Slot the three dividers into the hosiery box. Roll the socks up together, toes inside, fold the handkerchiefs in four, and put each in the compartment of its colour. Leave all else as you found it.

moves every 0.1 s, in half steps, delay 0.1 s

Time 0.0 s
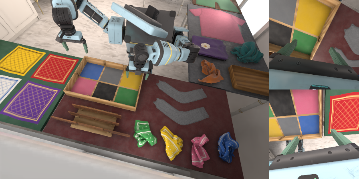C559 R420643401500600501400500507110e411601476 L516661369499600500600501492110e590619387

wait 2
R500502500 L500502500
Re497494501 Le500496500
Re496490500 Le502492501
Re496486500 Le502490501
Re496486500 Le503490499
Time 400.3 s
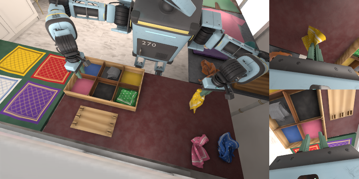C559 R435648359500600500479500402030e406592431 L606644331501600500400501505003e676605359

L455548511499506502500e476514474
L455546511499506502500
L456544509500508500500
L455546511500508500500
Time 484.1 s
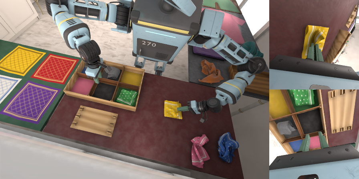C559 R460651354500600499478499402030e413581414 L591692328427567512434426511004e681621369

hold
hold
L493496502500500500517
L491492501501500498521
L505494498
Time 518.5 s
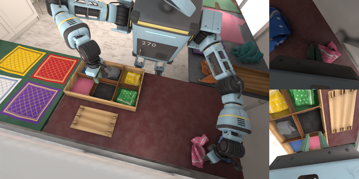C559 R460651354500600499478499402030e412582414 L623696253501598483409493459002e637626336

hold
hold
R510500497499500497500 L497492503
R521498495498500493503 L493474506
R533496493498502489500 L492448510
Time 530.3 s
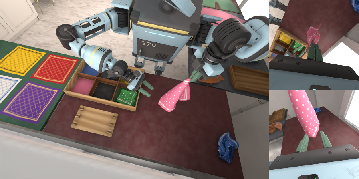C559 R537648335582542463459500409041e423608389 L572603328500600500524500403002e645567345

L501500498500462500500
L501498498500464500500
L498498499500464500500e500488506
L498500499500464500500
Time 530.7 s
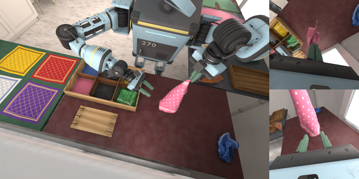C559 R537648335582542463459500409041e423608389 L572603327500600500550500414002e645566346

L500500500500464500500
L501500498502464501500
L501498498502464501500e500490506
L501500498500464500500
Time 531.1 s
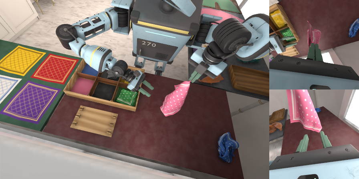C559 R537648335582542463459500409041e423608389 L572603327500600500572500431002e645564347

L500500500500464500500
L500498500500464500500
L501500498500464500500
L499500497500464500500e497486507
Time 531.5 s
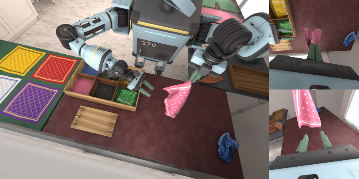C559 R537648335582542463459500409041e423608389 L572603327500600500589500453002e645562348

L499500497500464500500
L500498500500464500500
L501500498500464500500
L499500497500464500500
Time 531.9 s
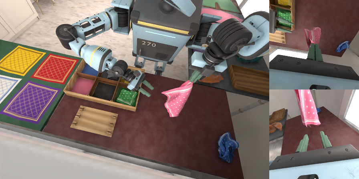C559 R537648335582542463459500409041e423608389 L572603327500600500598500479002e644560349

L499500497500464500500
L501500498500464500500
L501500498500462500500
L498500499500464500500
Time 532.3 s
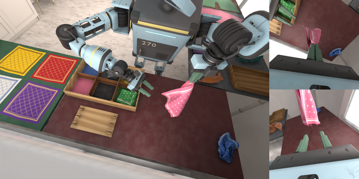C559 R537648335582542463459500409041e423608389 L572603326500600500600500507002e644558350

L498500499500464500500e499504497
L501500498500464500500
L501500496502464501500
L501498498499464502500
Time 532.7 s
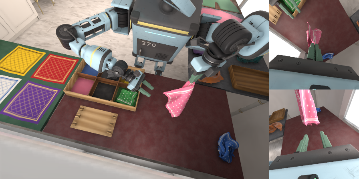C559 R537648335582543463459500409041e423608389 L572603326500600500594500534002e644558350

L498500499500464500500
L498500499500464500500
L499500497500464500500e500508494
L501500498500464500500
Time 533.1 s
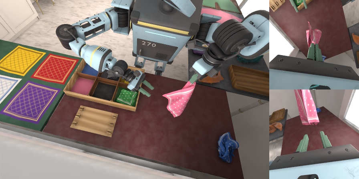C559 R537648335582542463459500409041e423608389 L571603326500600500581500559002e643557351

L501502498502462501500
L500500500500462500500
L498500499500464500500
L499500497500466500500
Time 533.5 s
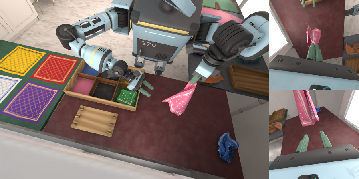C559 R537648335582543463459500409041e423608389 L571603325500600500561500579002e643558350

L501500498500472500500
L500500500500480500500
L500500500500488500500
hold
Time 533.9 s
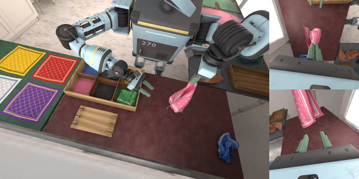C559 R537648335582543463459500409041e423608389 L571603325500600500543500590002e643557351

hold
hold
hold
hold
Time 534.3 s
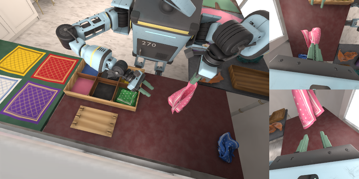C559 R537648335582542463459500409041e423608389 L571603325500600500541500591002e643556351

hold
hold
hold
hold
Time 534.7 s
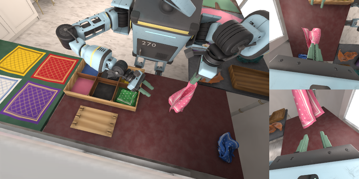C559 R537648335582542463459500409041e423608389 L571603325500600500541500591002e643557351

hold
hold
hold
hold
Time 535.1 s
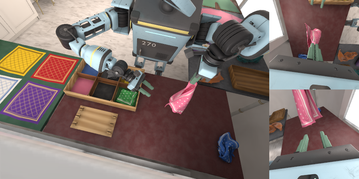C559 R537648335582542463459500409041e423608389 L571603325500600500541500591002e643557351

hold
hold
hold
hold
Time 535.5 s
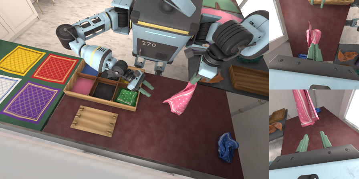C559 R537648335582542463459500409041e423608389 L571603325500600500541500591002e643557351

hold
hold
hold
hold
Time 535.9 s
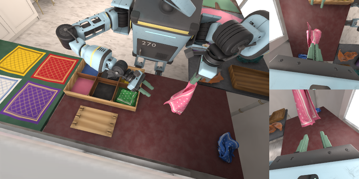C559 R537648335582542463459500409041e423608389 L571603325500600500541500591002e643557351

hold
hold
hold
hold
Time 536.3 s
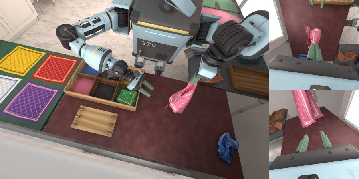C559 R537648335582542463459500409041e423608389 L571603325500600500541500591002e643557351

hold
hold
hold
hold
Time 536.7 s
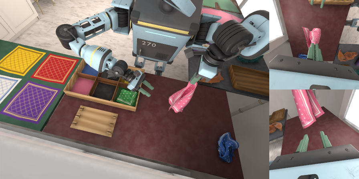C559 R537648335582542463459500409041e423608389 L571603325500600500541500591002e643557351

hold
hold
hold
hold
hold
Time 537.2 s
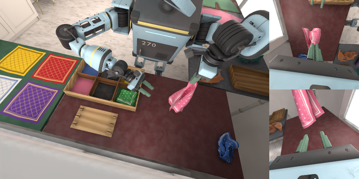C559 R537648335582542463459500409041e423608389 L571603325500600500541500591002e643557351

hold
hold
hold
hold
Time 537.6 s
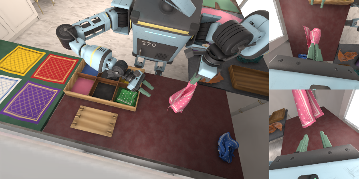C559 R537648335582542463459500409041e423608389 L571603325500600500541500591002e643557351

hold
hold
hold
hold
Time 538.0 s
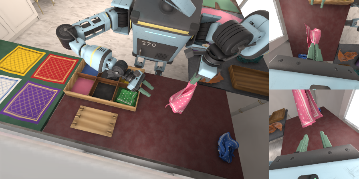C559 R537648335582542463459500409041e423608389 L571603325500600500541500591002e643557351

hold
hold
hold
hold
